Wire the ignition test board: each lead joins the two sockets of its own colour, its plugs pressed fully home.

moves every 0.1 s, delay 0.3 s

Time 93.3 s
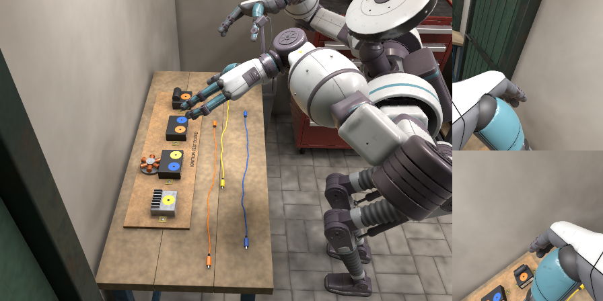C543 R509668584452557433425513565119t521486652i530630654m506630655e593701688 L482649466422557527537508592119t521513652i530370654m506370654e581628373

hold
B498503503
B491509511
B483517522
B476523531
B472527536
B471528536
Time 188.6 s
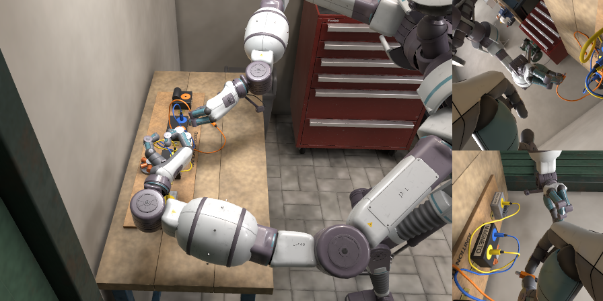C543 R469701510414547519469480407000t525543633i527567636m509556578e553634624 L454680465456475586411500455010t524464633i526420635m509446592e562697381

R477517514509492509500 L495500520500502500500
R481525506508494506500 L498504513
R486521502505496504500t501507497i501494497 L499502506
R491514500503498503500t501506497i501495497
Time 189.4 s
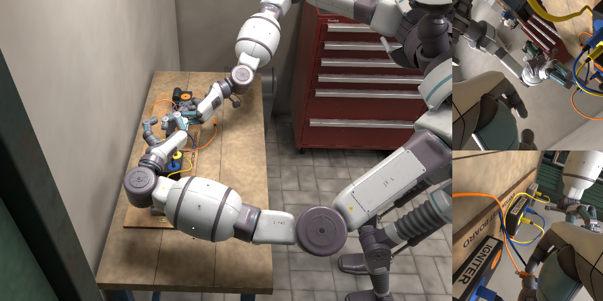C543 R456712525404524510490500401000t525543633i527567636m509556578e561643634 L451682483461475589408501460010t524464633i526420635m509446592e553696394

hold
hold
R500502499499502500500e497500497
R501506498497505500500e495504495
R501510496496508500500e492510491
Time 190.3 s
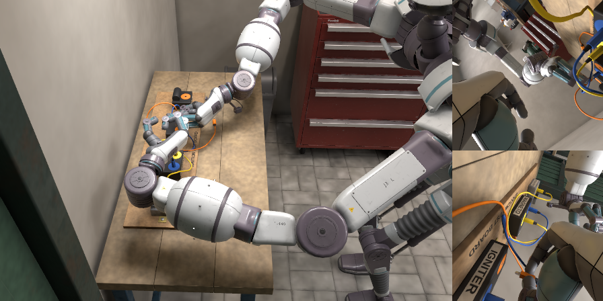C543 R456715524404525516483496402000t524542633i527567636m509556578e558647631 L451682483461475589408501460010t524464633i526420635m509446592e553697394

R500505500
hold
hold
hold
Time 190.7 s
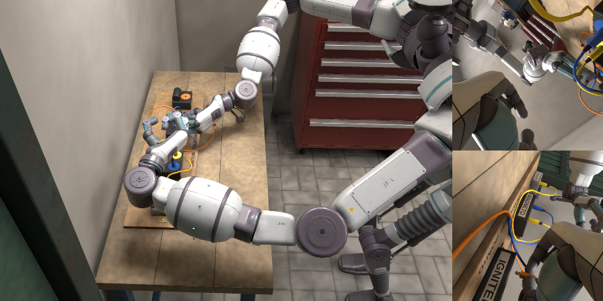C543 R456720524406526523475492404000t524542633i527567636m509556578e556651628 L451682483461475589408501460010t524464633i526420635m509446592e553697394

R501500500
R502500501501500501500
R503500502
hold
R501500501
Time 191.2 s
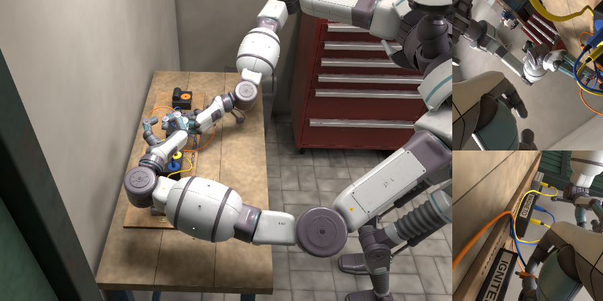C543 R456720524406525523475492404000t524542634i527567636m509556578e556652628 L451682483461475589408501460010t524464633i526420635m509446592e553697394

R501500500
hold
hold
Rt500506497i501493496
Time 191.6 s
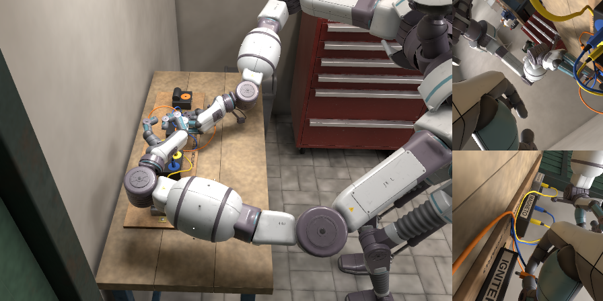C543 R457720524406524523475493404000t524542634i527567636m509556578e556652629 L451682483461475589408501460010t524464633i526420635m509446592e553697394

Rt501508497i502492496
R500502500
R500503500
R500503500
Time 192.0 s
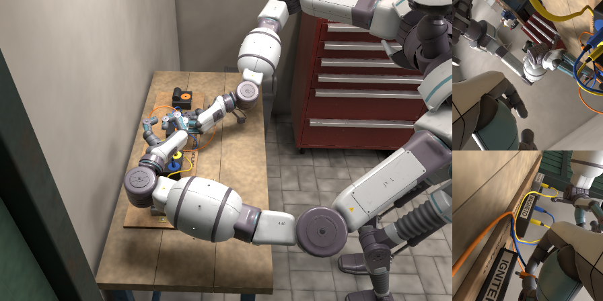C543 R458720524406524523475493404000t524542633i527567636m509556578e556652629 L451682483461475589408501460010t524464633i526420635m509446592e553697394

R500503500
R500504501
R500504501t501509496i501491495
Rt501510495i501490494
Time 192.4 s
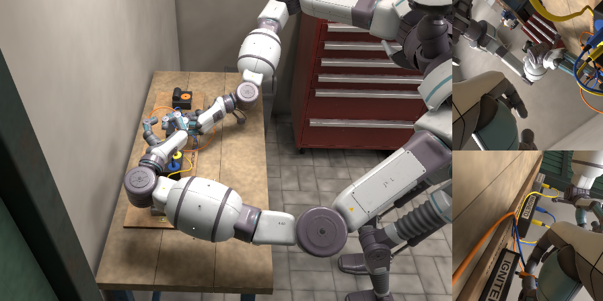C543 R458721524406524523475493404000t525543634i528567636m509556578e556653629 L451682483461475589408501460010t524464633i526420635m509446592e553697394

Rt501512494i501488493
Rt502513494i502487492
Rt502514493i503486491
Rt502516492i503484490
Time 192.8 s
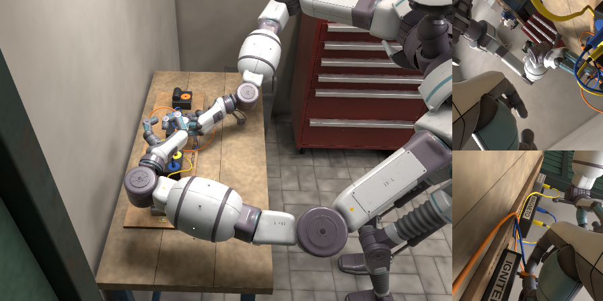C543 R458722524406524523475493404000t524543634i528567636m509556578e557654629 L451682483461475589408501460010t524464633i526420635m509446592e553697394

hold
hold
hold
hold
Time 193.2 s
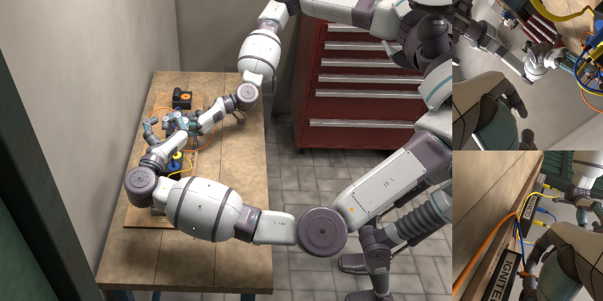C543 R458722524406524523475493404000t524543634i529567637m509556578e557654629 L451682483461475589408501460010t524464633i526420635m509446592e553697394

hold
hold
hold
hold
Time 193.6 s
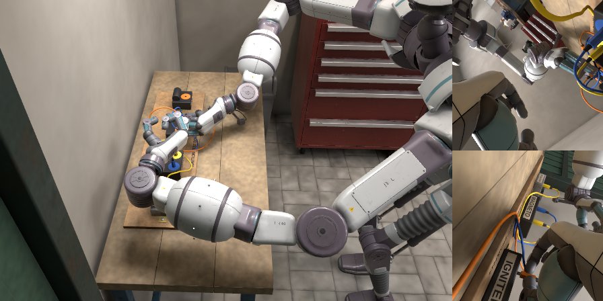C543 R458722524406524523475493404000t523543634i529567637m509556578e557654629 L451682483461475589408501460010t524464633i526420635m509446592e553697394

hold
hold
hold
hold
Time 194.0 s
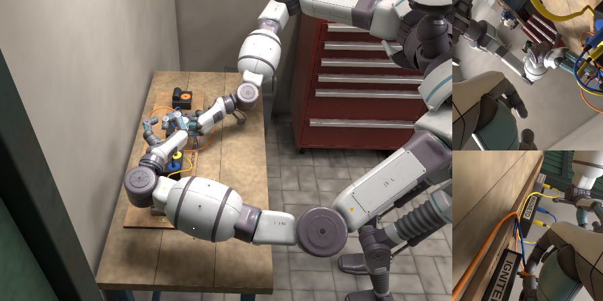C543 R458722524406524523475493403000t523543634i529567637m509556578e557654629 L451682483461475589408501460010t524464633i526420635m509446592e553697394

hold
hold
hold
R500503500
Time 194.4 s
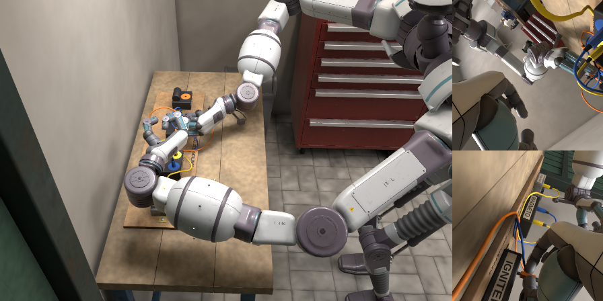C543 R458722524406524523475493403000t523543634i529567637m509556578e557654629 L451682483461475589408501460010t524464633i526420635m509446592e553697394

Rt504522488i504479485
R499505501t504523487i504477484
R499508502t504524487e499502499
R500509502
R500511503i505476483
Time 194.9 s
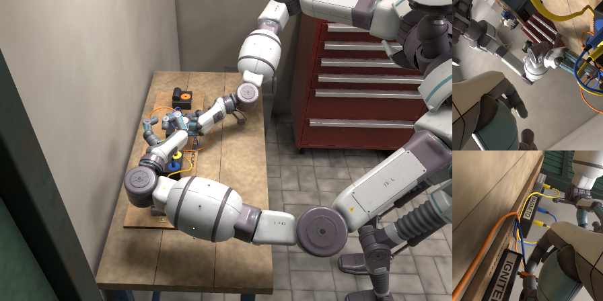C543 R458722525406524523475493404000t523544633i528567637m509556578e557654629 L451682483461475589408501460010t524464633i526420635m509446592e553697394

R499512503
R499513503
R499513503
hold
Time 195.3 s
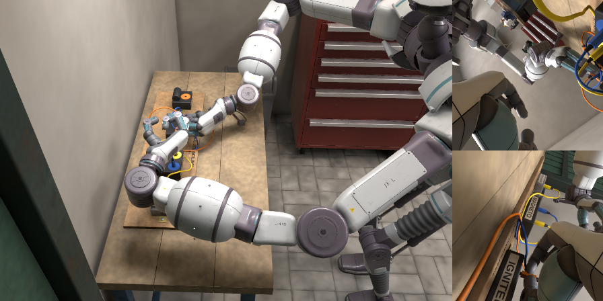C543 R458723525406524523475492404000t522545633i527568637m509556578e556654629 L451681482461475589408500460010t524464633i526420635m509446592e553697394

R499506503
R499504502
R499502502
R499500502
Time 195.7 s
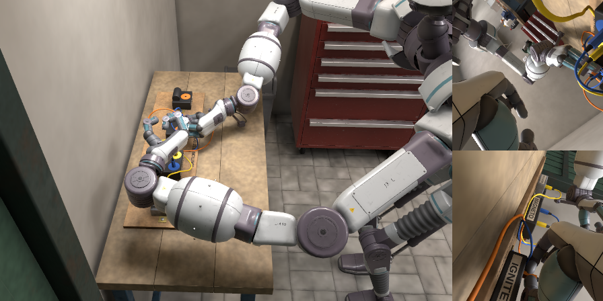C543 R458724525406524523475492404000t522545633i528568638m509556578e556655629 L451682482461475589408500460010t524464633i526420635m509446592e553697394

hold
hold
hold
Rt503516491i503484488m500499503
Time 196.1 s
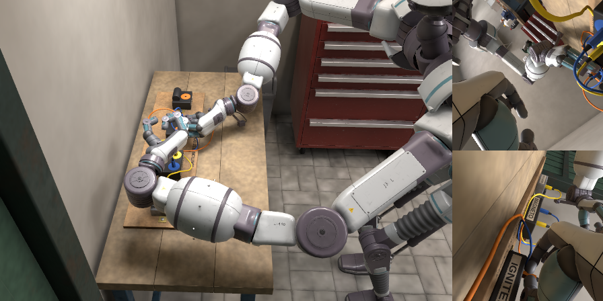C543 R458724525406525523475493403000t523545633i528568637m509556578e557655629 L451682483461475589408501460010t524464633i526420635m509446592e553697394

Rt502502497i500500495m500498509
Rt501493500i498511498m500499508
R499501501t501491501i498512499m500499510
Rt501490501i499512500m499500507
Rt500496501i499507500
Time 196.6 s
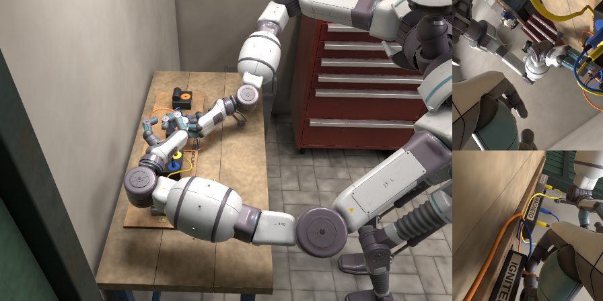C543 R458724525406524523475493404000t523545632i527570635m509554585e557655629 L451682483461475589408501460010t524464633i526420635m509446592e553697394

Rt500499500
Ri500498500 L500500500
L503499502500500498500
L506498504500499496500
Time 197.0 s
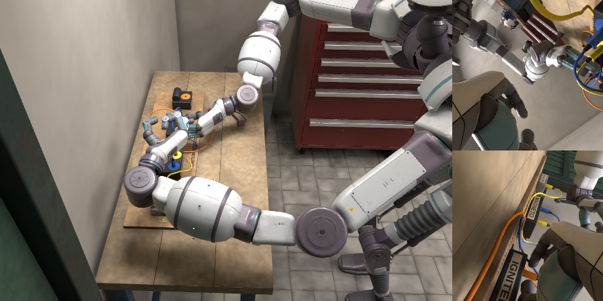C543 R457724525406524523475493404013t524536633i526583635m508554593e557655629 L451682483461475589408501460010t524464633i526420635m509446592e553697394

L512496508500497492500
L517494512500495488500
R503499499 L521493513501494486500
R506498499 L522492514502494484500
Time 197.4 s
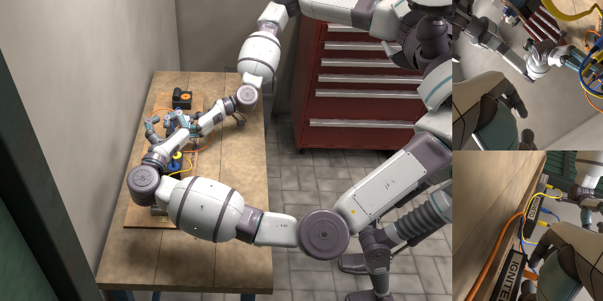C543 R457724525406524523475493404012t524536633i526581635m508554593e557655629 L452681484459477588409505459010t524464633i526420635m509446592e554697393

R510497498e500495500 L522493515502495483500
R515495497 L521494515503495482500
R523491494 L520496515503495482500
R530487493e504493506 L519498515503496483500
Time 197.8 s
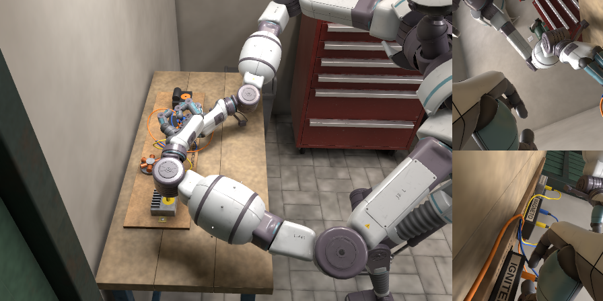C543 R459724525406524523475493404012t524536633i526581635m508554593e557655629 L461678490447486584417525451010t524464633i526420635m509446592e563701383

R534478492e504486506 L518498514503496483500
R535473492e505484507 L517499514503496483500
R531470496501499500500e508482510 L516501513502496483500
R524472501503497501500e510480511 L515503514502496482500
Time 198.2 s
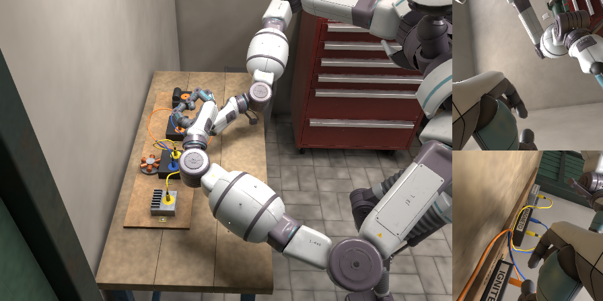C543 R470719522406524523475493403012t524536633i526581635m508554593e558652631 L468677496439499579430548447010t524464633i526420635m509446592e570703376

R515478509505494502500 L513505514503495482500
R508484516506490502500 L512506514503495482500
R502491522508487502500 L511507514502496482500
R499495526509486503500 L510507513502496483500
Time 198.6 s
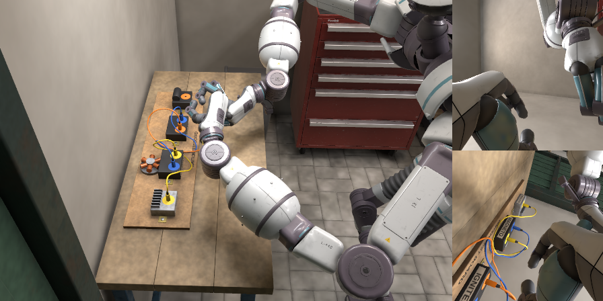C543 R483706521405523520479495402012t524536633i526581635m508554593e562644635 L475678502435513575450566445010t524464633i526420635m509446592e575703372

R497497527510485503500e534492528 L509509512502495483500
R497497527510485504500e533493525 L507511512502495482500
R496497527510485504500 L506511511502495482500
R496497527510486503500 L506512511502495483500
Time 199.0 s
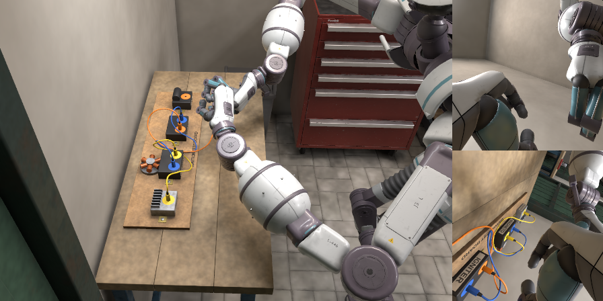C543 R484703530402517504497507400012t524536633i526581635m508554593e574639647 L480682508436528571474579445010t524464633i526420635m509446592e577701369

R496497527511486503500 L505512511502494483500
R497497527511486504500 L504513511501494482500
R497497528511486503500 L504513510501494482500
R496496530510487503500 L503513509501494483500
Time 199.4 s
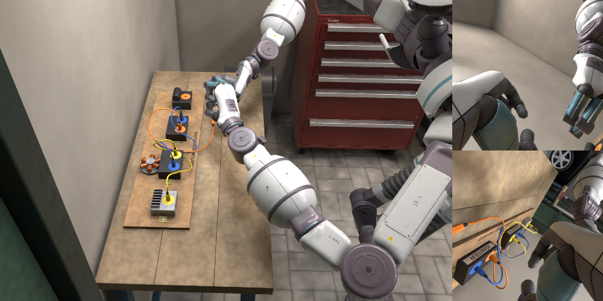C543 R483701540402513485518523404012t524536633i526581635m508554593e588638657 L482688513440543567500584446010t524464633i526420635m509446592e576699368

R495495531510487503500 L503514509501493483500
R495495533510486503500 L502514509501493483500
R494493535510485502500e512504505 L501514509500493484500
R494493538509486501500e507497503 L501515509500492484500
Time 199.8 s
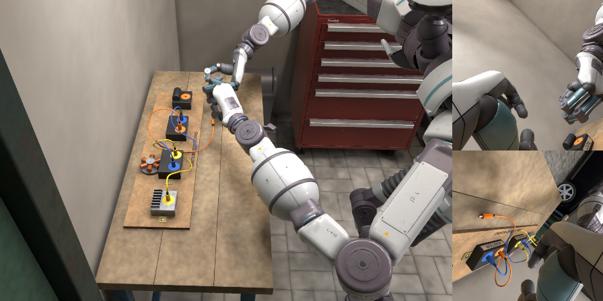C543 R482699552406512467535540415012t524536633i526581635m508554593e602649664 L484694517447557563528582450010t524464633i526420635m509446592e573697369

R492491542506486500500e504496502 L501515509500492483500
R492491546504486498500 L501515509499492484500
R490488548499488497500 L500514508499491484500
R489489548495490495500 L500516509499491484500
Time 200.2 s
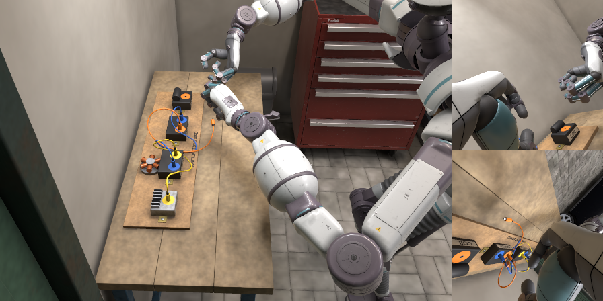C543 R480697568415516449551552431012t524536633i526581635m508554593e608653667 L485701521457569558553572455010t524464633i526420635m509446592e570697373

R489490544490492495500 L500517509499491484500e488501516
R489490540486494495500 L499517508498490484500
R489491534484496495500 L499516508497489485500
R489491528482498496500 L500516509497489485500
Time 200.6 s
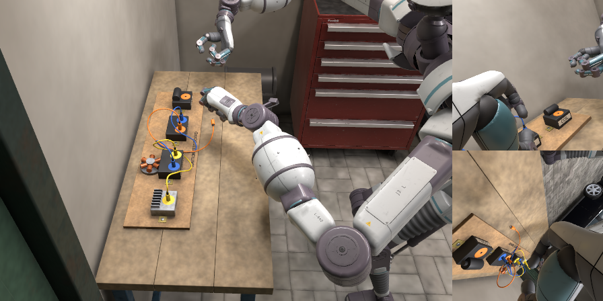C543 R478692589427518435565547440012t524536633i526581635m508554593e608653667 L486708524468578553575556463010t524464633i526420635m509446592e565698378

R490492523482499498500 L499516509497489485500
R491493520482500499500 L499516508497489485500
R490494517481501500500 L499516508496488486500e485500524
R490494515481501501500 L500516508496488487500
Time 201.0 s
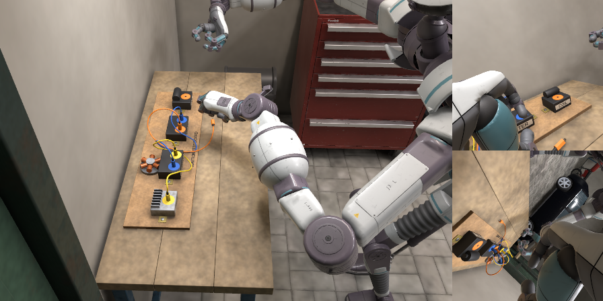C543 R474687604432506427571527435012t524536633i526581635m508554593e602657664 L486716527480586546591535476010t524464633i526420635m509446592e560700387

R491494512483502501500e490511494 L499514508496489488500
R492495510485502501500 L499513507496491489500
R495496506489501502500 L499508504497493493500
R497498503493501501500 L500505502498496496500
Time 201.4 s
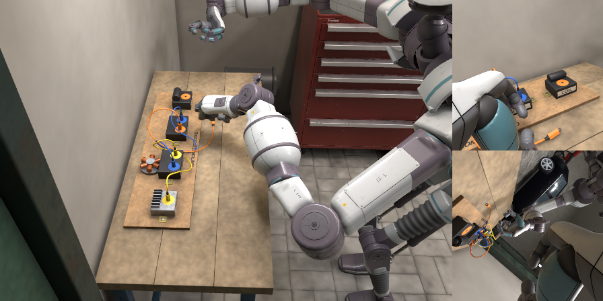C543 R471683612431486429571509430012t524536633i526581635m508554593e598664661 L487724531491591540599514491010t524464633i526420635m509446592e554701397

hold
R499500499 L500500501
hold
hold
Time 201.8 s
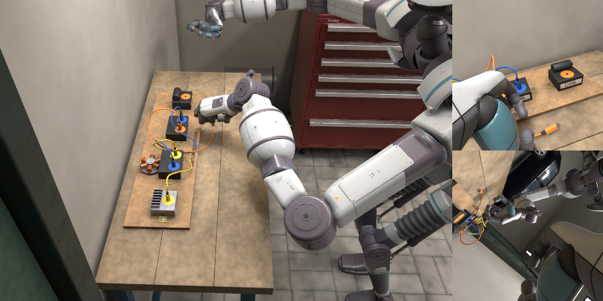C543 R469681615431475432570500428012t524536633i526581635m508554593e596667660 L487728532497593536600503500010t524464633i526420635m509446592e551702404

L500507509500497500500
L500514518500494500500e496508521
L500521524500493500500e496511527
L500523525500493500500
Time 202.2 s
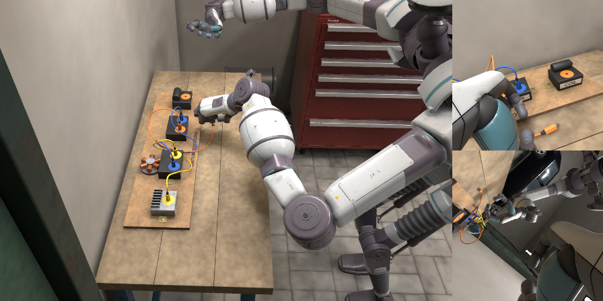C543 R469681614430475433570500428012t524536633i526581635m508554593e595667659 L487728533496593536600504500010t524464633i526420635m509446592e550702405

L501520517500495500500
L500513507
L502509502
L504507501
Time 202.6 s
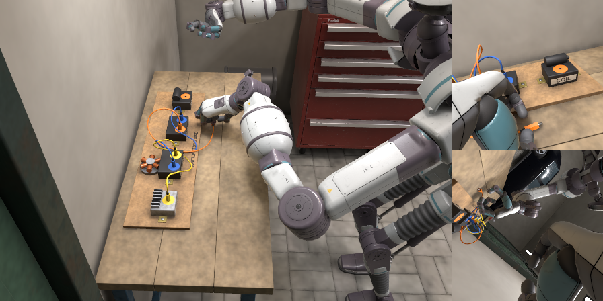C543 R469682615430475433570500428012t524536633i526581635m508554593e595667659 L487737543494593536599503510010t524464633i526420635m509446592e549707415

L505503501
L505501501
L503502500
L499503500
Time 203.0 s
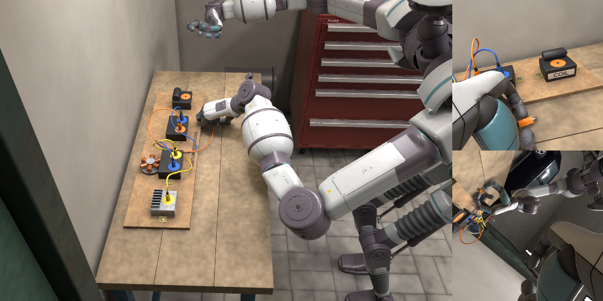C543 R469681614430475433570500428012t524536633i526581635m508554593e595667659 L488740544493593536599503511010t524464633i526420635m509446592e550710418

L497503499
L496504499
hold
Lt499500500
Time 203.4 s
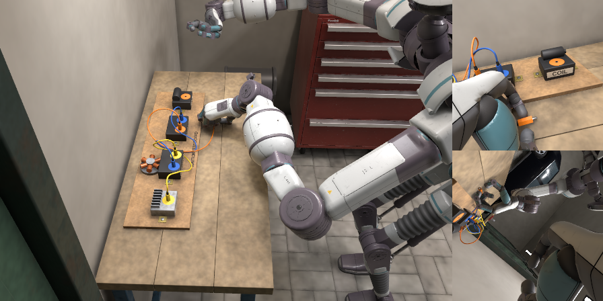C543 R469681614430475433570500428012t524536633i526581635m508554593e595667659 L489740544493593536599503511010t524464633i526420635m509446592e551711418

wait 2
L498502500499502500500
L497501500499504500500t499499501
L496502499500504500500e499495495
L497503499500503500500t499499501e499496494
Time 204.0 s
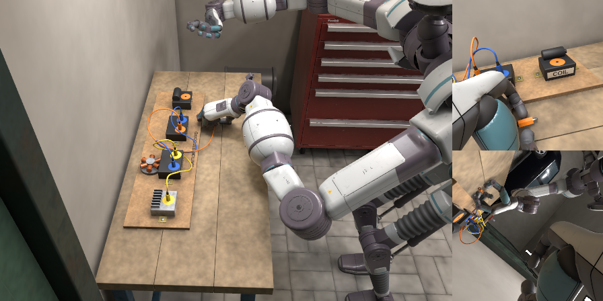C543 R469681614430475433570500428012t524536633i526581635m508554593e595667659 L488741544493593536599503511011t525465633i526420635m509446592e551710418

L498504499500502500500
L498504500500501500500i499498501
Lt498500501
Li499497501
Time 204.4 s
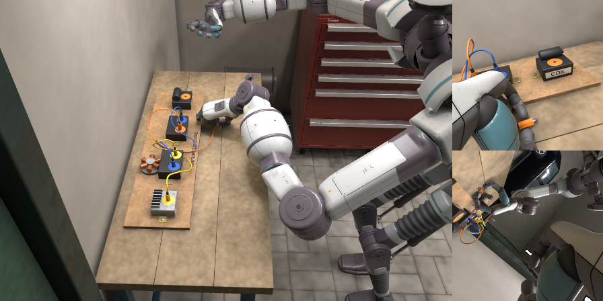C543 R469681614430475433570500428012t524536633i526581635m508554593e595667659 L487740544495593536600503506009t525464633i526421635m509446592e550709417

Lt499499500i500501500
Lt499496500i500505500
hold
Lt500496500i501505500
Li501505500
Lt499497500i500505500
